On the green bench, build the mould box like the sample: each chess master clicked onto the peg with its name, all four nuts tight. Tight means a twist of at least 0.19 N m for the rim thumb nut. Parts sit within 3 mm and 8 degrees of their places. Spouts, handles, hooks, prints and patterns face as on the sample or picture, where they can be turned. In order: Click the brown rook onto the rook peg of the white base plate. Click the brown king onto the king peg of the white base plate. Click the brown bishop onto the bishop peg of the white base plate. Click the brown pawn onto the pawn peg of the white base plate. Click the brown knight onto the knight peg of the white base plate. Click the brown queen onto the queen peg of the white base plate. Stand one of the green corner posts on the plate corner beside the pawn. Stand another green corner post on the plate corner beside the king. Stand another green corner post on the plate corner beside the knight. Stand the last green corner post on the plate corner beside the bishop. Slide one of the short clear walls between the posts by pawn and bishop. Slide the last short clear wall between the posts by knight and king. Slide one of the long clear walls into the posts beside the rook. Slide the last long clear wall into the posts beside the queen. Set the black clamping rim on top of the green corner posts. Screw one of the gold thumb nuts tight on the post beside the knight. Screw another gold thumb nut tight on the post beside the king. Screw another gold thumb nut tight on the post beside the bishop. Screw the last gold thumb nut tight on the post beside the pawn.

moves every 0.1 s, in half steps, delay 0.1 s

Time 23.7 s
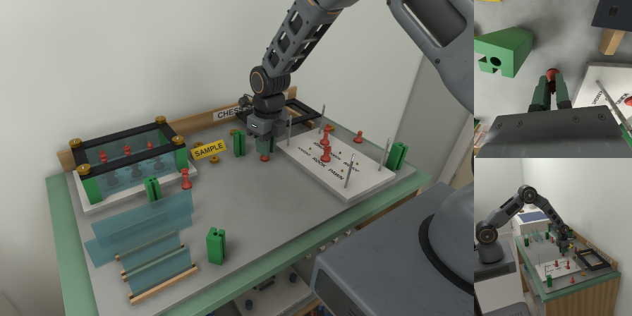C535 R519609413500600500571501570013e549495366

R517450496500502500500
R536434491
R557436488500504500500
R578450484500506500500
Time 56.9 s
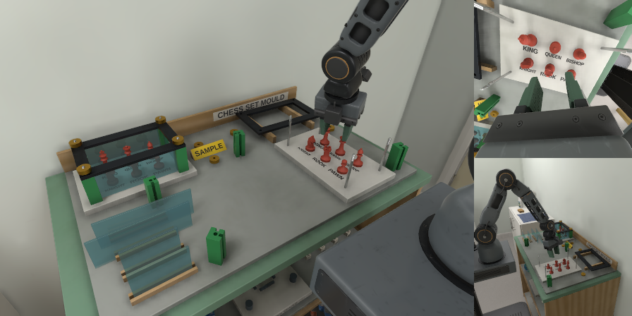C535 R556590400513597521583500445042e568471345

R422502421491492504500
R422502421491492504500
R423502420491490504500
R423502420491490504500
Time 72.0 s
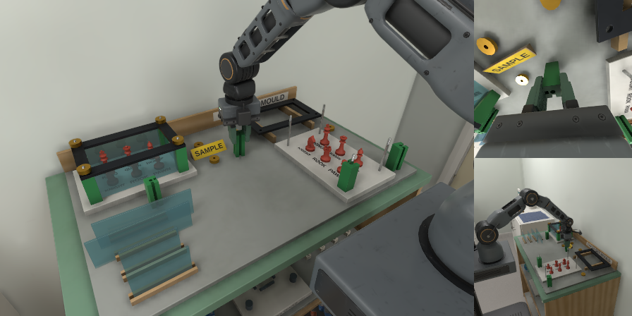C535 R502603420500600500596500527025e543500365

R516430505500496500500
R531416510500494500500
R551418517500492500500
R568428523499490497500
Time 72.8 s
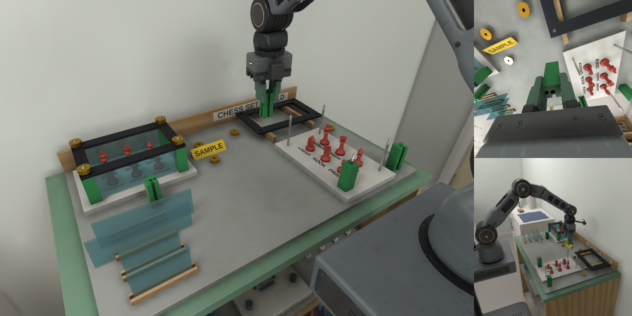C535 R525576427499600500592501538025e560484360

R597482533501488498500
R597486533501488498500
R595490532500490500500
R591494532500490500500
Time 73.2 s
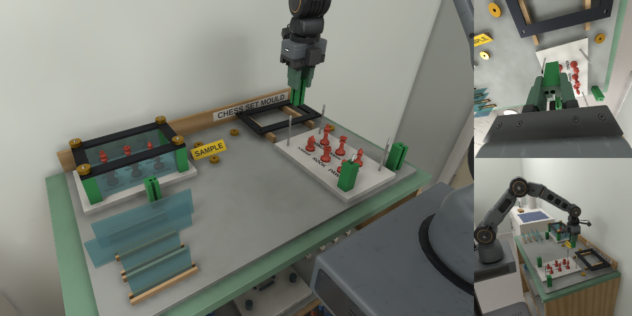C535 R546572434499600500589500546025e569482362

R573498526501492498500
R551500517501494498500
R525500508
R508498502
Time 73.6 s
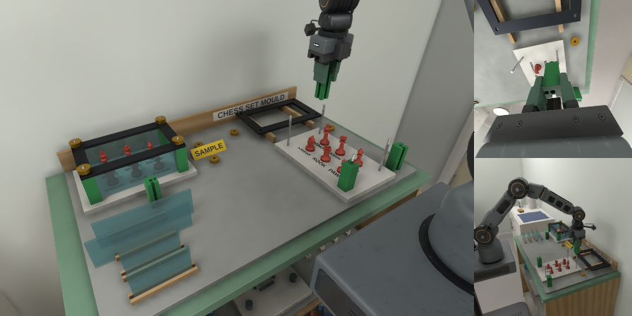C535 R561571439500600500586500551025e574483364

hold
hold
R501506498
R504512498
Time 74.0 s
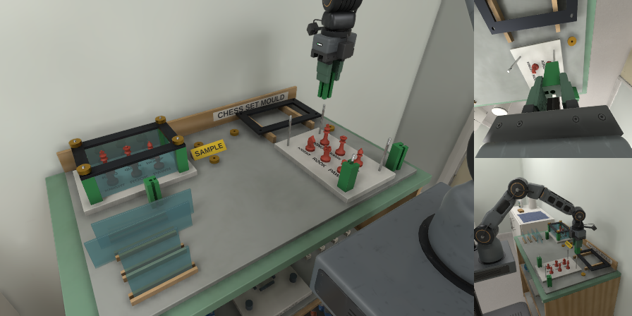C535 R561572439500600500586500551025e574483364

R505516496
R504514498
R503514499
R502516501
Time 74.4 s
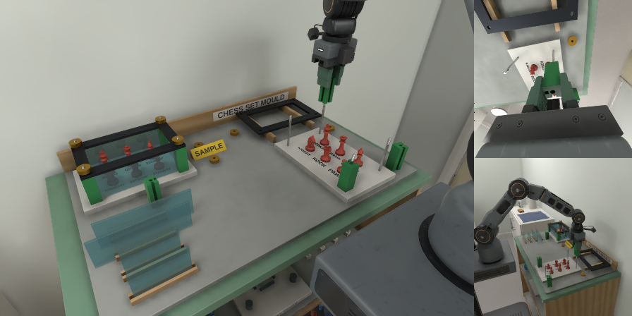C535 R562575438500600500586500551025e574484364

R500518500
R500520500
R499522502
R499522502
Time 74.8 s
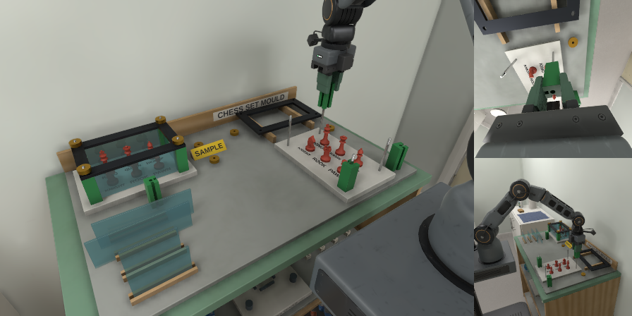C535 R562579438500600500586500551025e574485366

R498512499
R500504496
R502502497
R503500499
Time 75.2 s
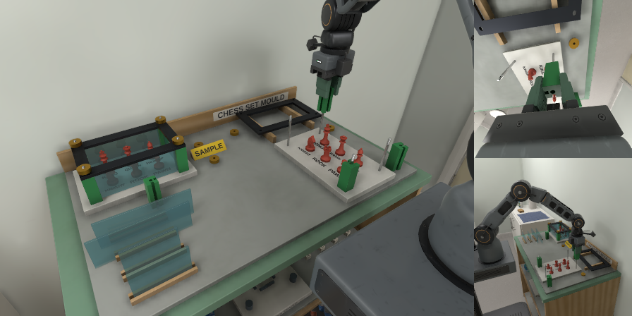C535 R562581438500600501586500551025e574486367

R501498503
R500500504
R499504502
R499506497
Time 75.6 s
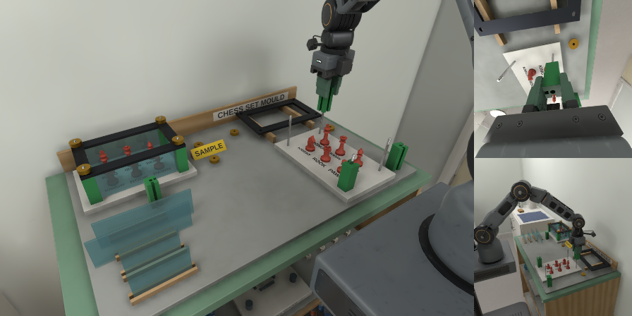C535 R562582439500600500586500551025e574486367

hold
R500500500
hold
hold
R500518500
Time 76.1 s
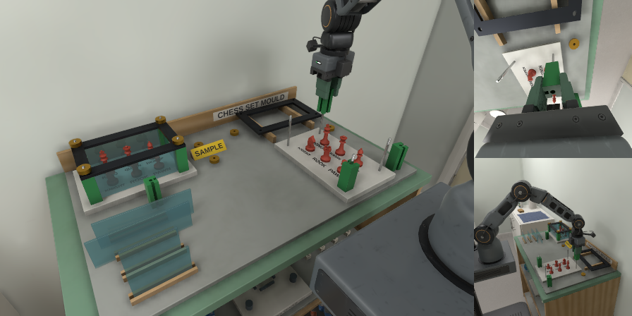C535 R562582438500600500586500551025e574486367

R500538500
R500556500
R500562500
R500556500
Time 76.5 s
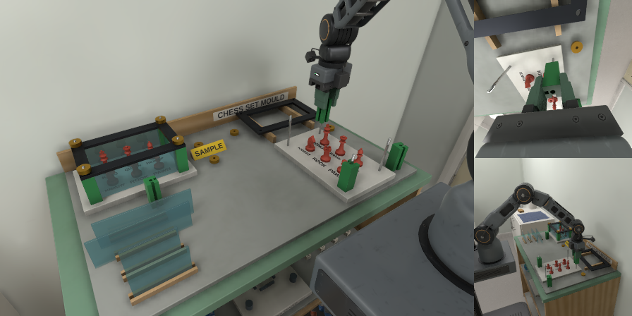C535 R562593438500600500586500551025e573491371

R499542502
R500528500
R500518500
R500508500
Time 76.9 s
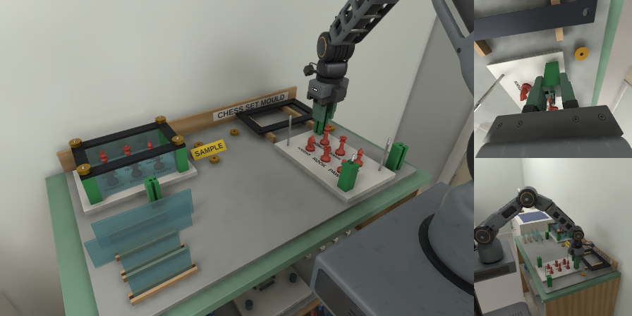C535 R562600438500600500586500551025e572495374

R500502500
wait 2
R500502500498500499517
hold
R500502500500500500500
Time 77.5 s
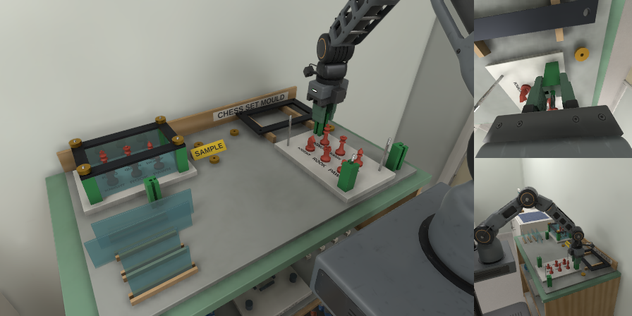C535 R562600438500600500586500551025e572495374

hold
hold
hold
hold
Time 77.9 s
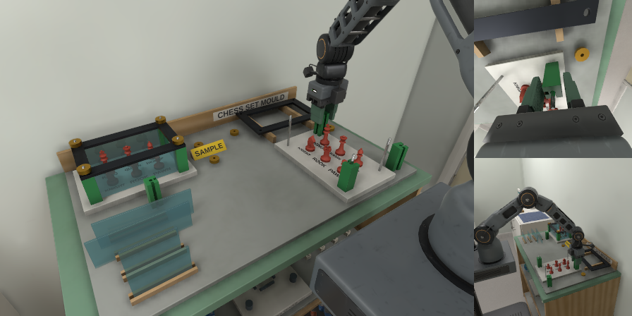C535 R562600438500600500586500551042e572495374

hold
R500488500
R501466498
R506442494500494500500
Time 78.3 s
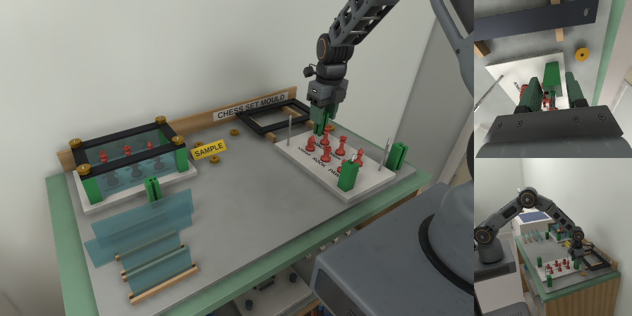C535 R562599438500600500586500551042e573493373

R516426486500486500500
R536438468500470500500
R560468445500450500500
R574490433500438500500
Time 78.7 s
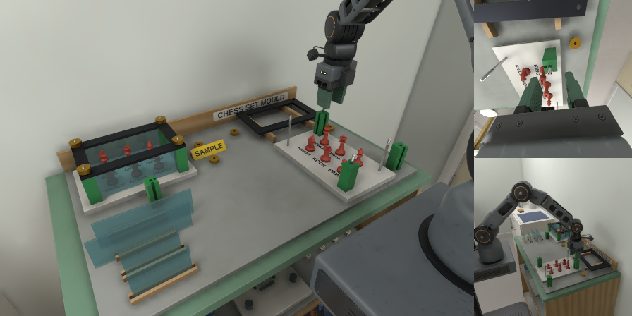C535 R567585433500600500576500565042e577483364

R579498429500434500500
R579502429499432497500
R579504429499432497500
R578506430500434500500
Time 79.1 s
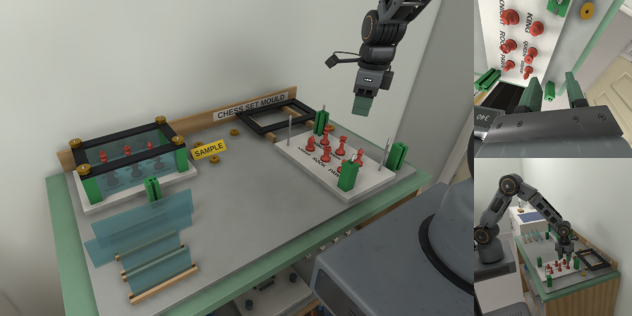C535 R584585417500600500535500594042e584475354

R577512432500436500500
R563520443499446497500
R542526462499462497500
R523524481498478499500
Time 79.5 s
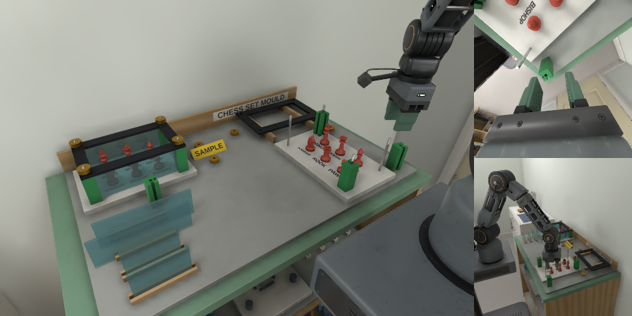C535 R599588404500600500493500600042e590473350

R509512494500490500500
R501502498
hold
hold
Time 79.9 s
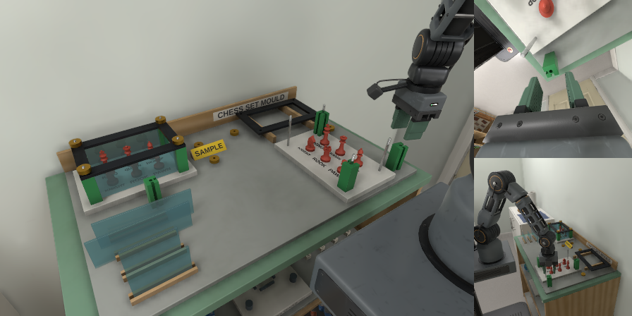C535 R601590402500600500485500599042e591473350

R502502501499496502500
R504506498497490505500
R502514497496484510500
R501520498498480511500
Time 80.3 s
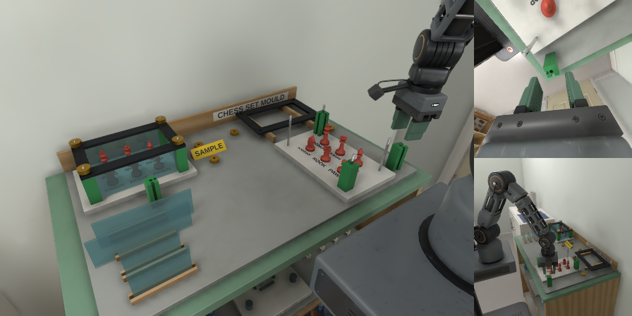C535 R601591402497600499480501598042e592474352

R501518498499482509500
R498516499499488506500
R498526499498494503500
R498536499499498502500
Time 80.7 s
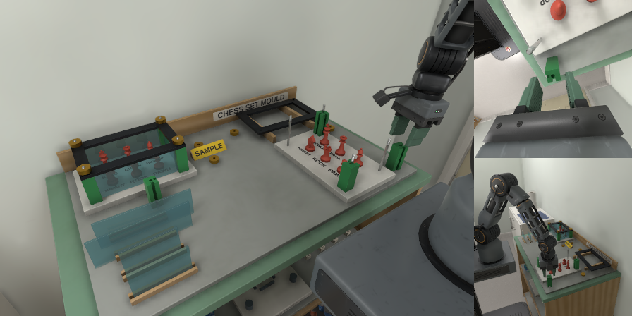C535 R601596401491600497469500595042e594477356

R497540498
R496538500
R497524501
hold
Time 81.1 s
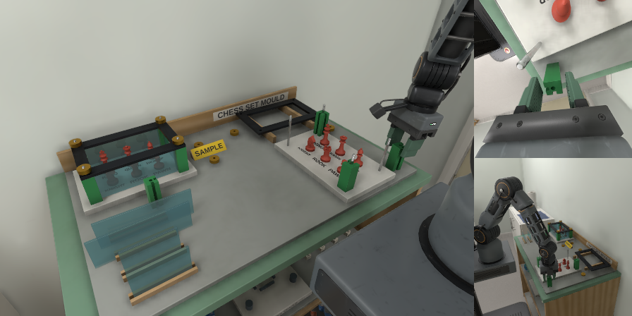C535 R600604401491599496469501595042e595481361

hold
hold
R500500500500500500460
R501500498500500500460
R501500498500500500460
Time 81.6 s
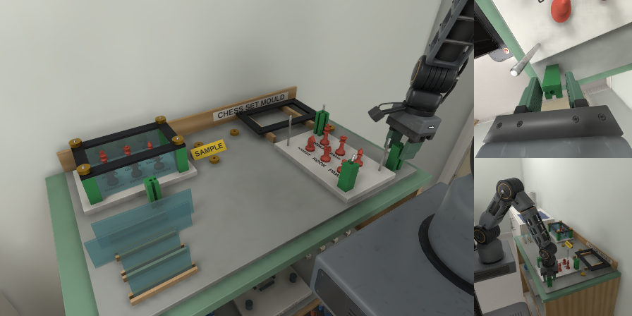C535 R600604401491599496469500595042e595481361

R500500500500500500460
hold
hold
R500496500
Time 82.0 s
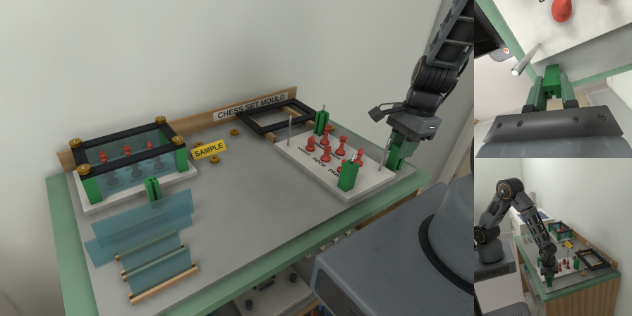C535 R601604401491599496469500595025e595481361

R497474501
R493450500500498500500
R478426505500496500500
R462412512500494500500
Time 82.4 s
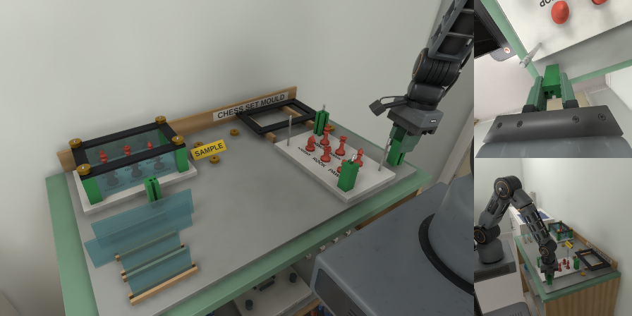C535 R599597401491600497468500595025e592476354

R441416520500494500500
R422430525499492502500
R408446531499492502500
R403458532499492502500
